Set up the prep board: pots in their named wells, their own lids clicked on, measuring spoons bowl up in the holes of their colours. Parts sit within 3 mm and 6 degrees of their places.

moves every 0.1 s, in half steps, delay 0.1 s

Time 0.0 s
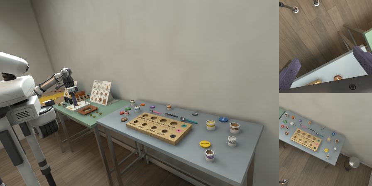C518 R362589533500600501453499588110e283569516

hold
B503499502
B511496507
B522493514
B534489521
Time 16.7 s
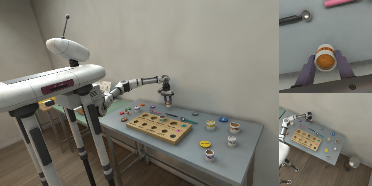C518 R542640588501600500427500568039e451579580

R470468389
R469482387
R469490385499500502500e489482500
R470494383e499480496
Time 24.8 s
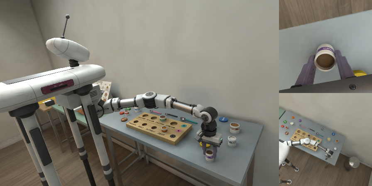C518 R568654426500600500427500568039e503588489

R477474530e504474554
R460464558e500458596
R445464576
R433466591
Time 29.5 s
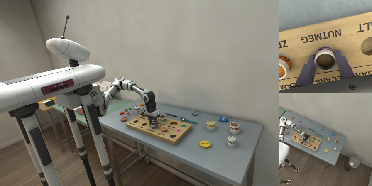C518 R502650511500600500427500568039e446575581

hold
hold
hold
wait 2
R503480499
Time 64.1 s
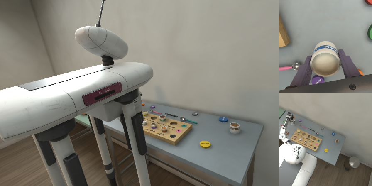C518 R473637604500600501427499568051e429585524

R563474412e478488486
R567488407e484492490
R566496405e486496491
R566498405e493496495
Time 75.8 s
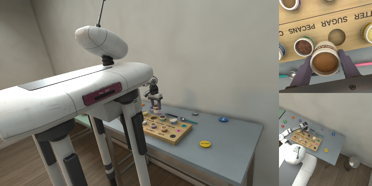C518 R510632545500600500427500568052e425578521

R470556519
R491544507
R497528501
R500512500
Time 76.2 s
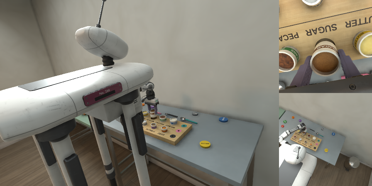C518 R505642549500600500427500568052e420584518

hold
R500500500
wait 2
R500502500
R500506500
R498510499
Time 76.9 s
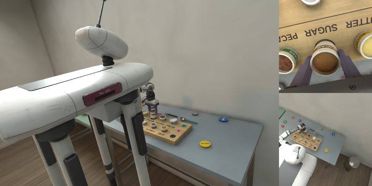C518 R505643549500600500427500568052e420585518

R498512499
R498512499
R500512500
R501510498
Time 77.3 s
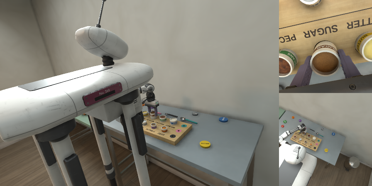C518 R504646549500600500427500568052e419586518

R500512500
R500512500
R500512500
R500510500
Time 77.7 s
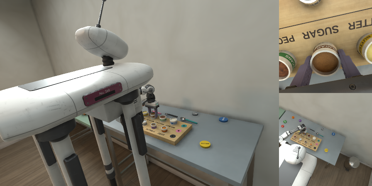C518 R504648549500600500427500568052e419588518

R500508500e500498500
Re500496500
hold
hold
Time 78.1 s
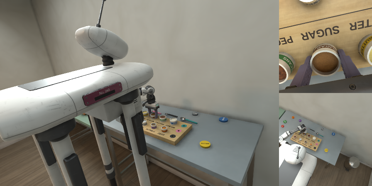C518 R504650549500600500427500568052e419588518

hold
R500500500500500500517
hold
hold
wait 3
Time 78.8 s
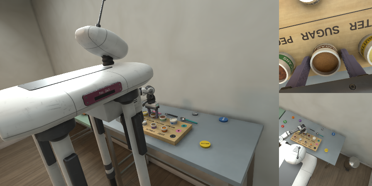C518 R504650549500600500427500568068e419588518

hold
hold
R503478499
R508456496500500500507
R531434492
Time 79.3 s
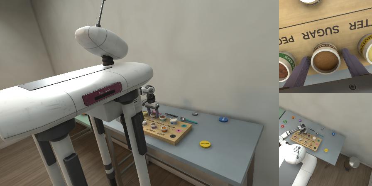C518 R505647549500600500427500568069e419588518

R555432484e544460524
R585454477e567466537
R602486471e586482544
R611508468e598498546
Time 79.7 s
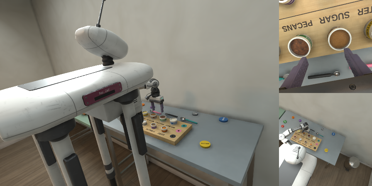C518 R517636545500600500427500568076e427581523

R611512470e602502541
R611512470e604504535
R611512468e604506529
R611514468e609504522
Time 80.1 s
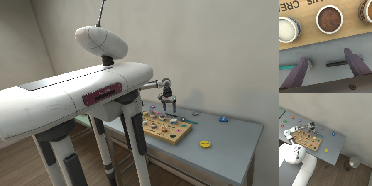C518 R540639539500600500427500568076e447581532

R611514468e607504515
R611512470e612504508
R611510468
R611512468
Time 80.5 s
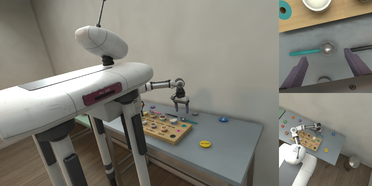C518 R565642533499600500427500568076e475582535

R611512468
R613512470e611508481
R613510470e608502473
R611510470e610504465
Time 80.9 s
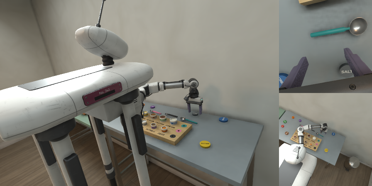C518 R585644527499600500427500568076e492584534

R611512468e604512459
R613512469e607516449
R613512470e609512439
R608512471501500498500e603514433
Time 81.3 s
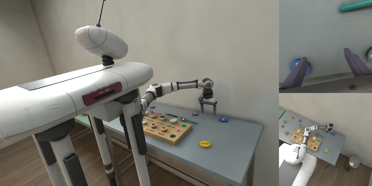C518 R608646521499600500427500568076e515586526

R601514473e597510426
R580516478e577512434
R558516487
R534516495
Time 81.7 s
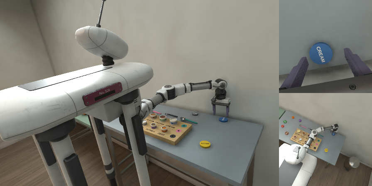C518 R627650516499600500427499568076e537589509

R518512498
R506508500
hold
hold
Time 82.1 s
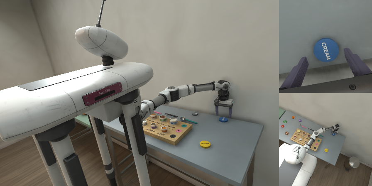C518 R629652516500600500427500568076e540590507

hold
R497514501
R497528501
R497538501
R497532501
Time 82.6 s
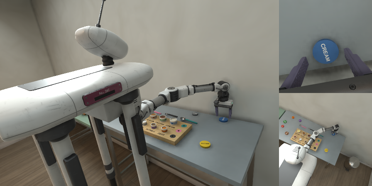C518 R629654516500600500427500568076e539592507

R497524501
R500514500500500500472
R500508500
R500504500
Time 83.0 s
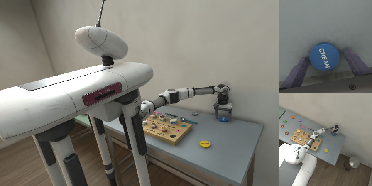C518 R629659516500600500427500568076e539594507

R500502500
hold
hold
hold
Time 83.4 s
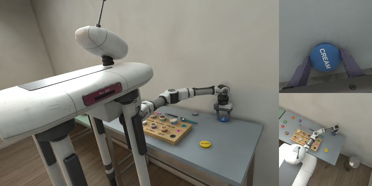C518 R629660516500600500427500568059e539595507

hold
hold
R483486500
R461472501
R431462503
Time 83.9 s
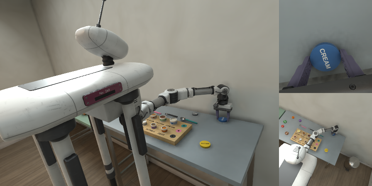C518 R627658516500600501427499568059e538594508

R406462502e409470576
R390464503e399466574
R385466501e396468565
R383472500e393476555
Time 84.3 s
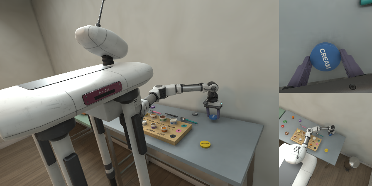C518 R606650516501600501427500568059e515587525

R383470500
R383472500
R385470501
R384470503e392476523
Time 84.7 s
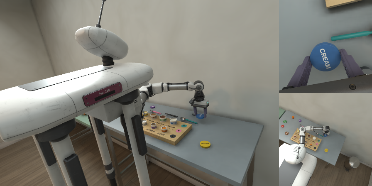C518 R585645516501600501427500568059e499584532

R384470503
R385470501
R385472501
R389476502499500502500
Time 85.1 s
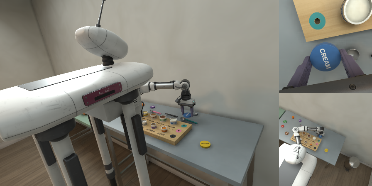C518 R562639516501600500427501568059e476580535

R393478502e398486489
R413486500e414486486
R436494500499500502500
R461502501
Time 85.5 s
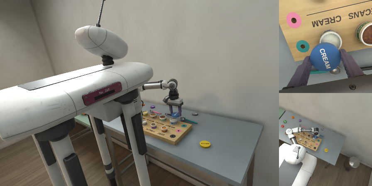C518 R543635516501600500427500568059e456578533

R478504501
R491504501
hold
hold
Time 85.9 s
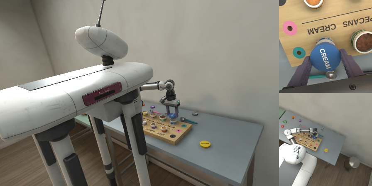C518 R539636516500600500427500568059e450578532

hold
R502516501
R502532501
R502538501
R500532500
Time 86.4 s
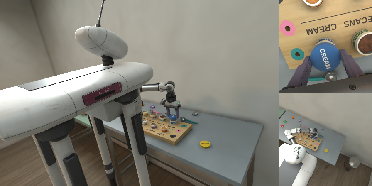C518 R539640516500600500427500568059e450580532

R500524500
R500522500
R500520500
R500522500
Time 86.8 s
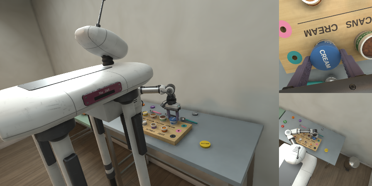C518 R539644516500600500427500568059e450583533

hold
hold
R501508503
R502500501
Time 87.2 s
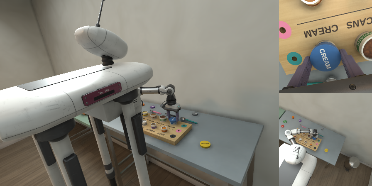C518 R539644516500600500427500568058e450584533

hold
hold
R499500502
hold
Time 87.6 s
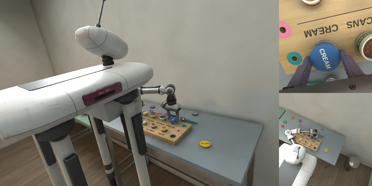C518 R539644516500600500427500568058e451584533

hold
hold
R500500500500500500517
hold
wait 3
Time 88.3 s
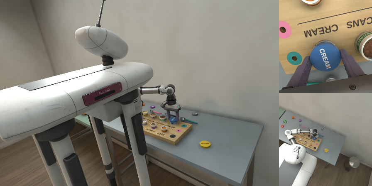C518 R539644516500600500427500568074e450584533

hold
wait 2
R507480505e504482499
R517462512500500500488
R544460531
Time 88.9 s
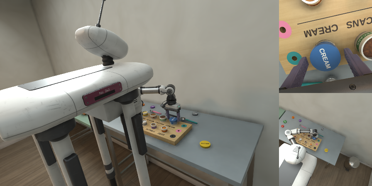C518 R540642516500600500427500568075e451581533

R571474551
R590494564e585498512
R595510566e584502509
R595520566
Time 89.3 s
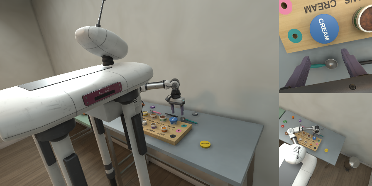C518 R554638527499600499427500568063e466580535

R593526567
R593528567
R593530567e590520492
R590530564e592516486
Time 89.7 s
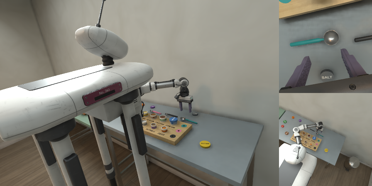C518 R570642539499600499427500568063e480584535

R583530560503500497500e585516484
R567528550e572518483
R548524537e554514485
R529522521
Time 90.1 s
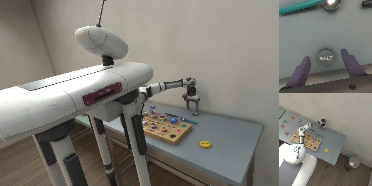C518 R587649551500600500427500568063e500588532

R513516511
R505508504
hold
hold
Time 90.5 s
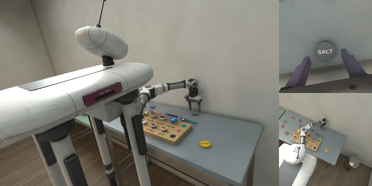C518 R590651553500600500427500568063e502589531

hold
hold
R499516502
R499530502
R498538499
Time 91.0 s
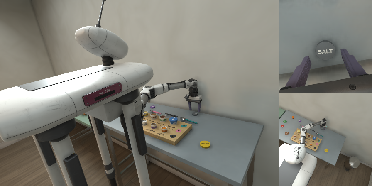C518 R590653554500600501427500568063e502591531

R500534500
R500524500
R500516500500500500472
R500508500
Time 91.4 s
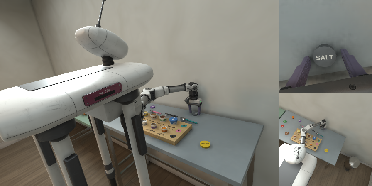C518 R589659554500600501427500568063e502593531

R500506500
R500502500
hold
hold
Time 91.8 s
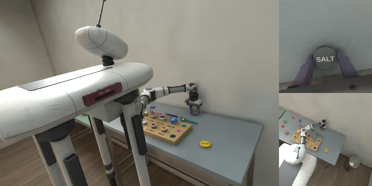C518 R589660554500600501427500568046e502594531

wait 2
R496478499
R491452497
R470426494e464458511
R446418489e441448515
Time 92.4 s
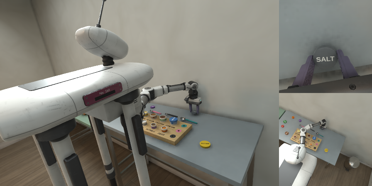C518 R588654553500600501427500568046e501592532

R419426484e417452519
R402448477e400468517
R388468475e385480514
R384484473e383488507
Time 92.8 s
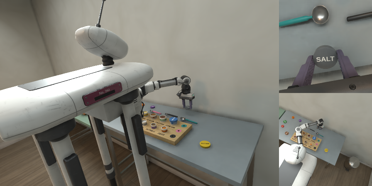C518 R572641549501600501427500568046e485583535

R382490473e386490499
R382494473e388494492
R382494474e386496485
R382494474e387496476
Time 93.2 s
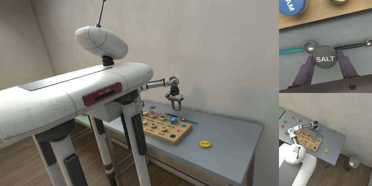C518 R549639544501600501427500568046e461581535

R382494474e384498469
R382494473e385500461
R382494473e392498452
R382494473
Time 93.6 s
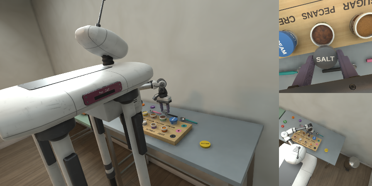C518 R525637538501600501427500568046e438580528

R382494474
R384494475
R386498474e402502418
R394498475499500502500
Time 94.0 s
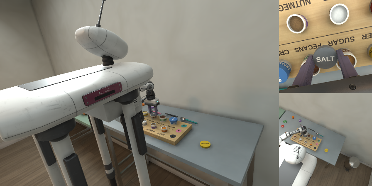C518 R499636532501600501427500568046e411582511

R412502479
R435506485
R460510492
R480510497
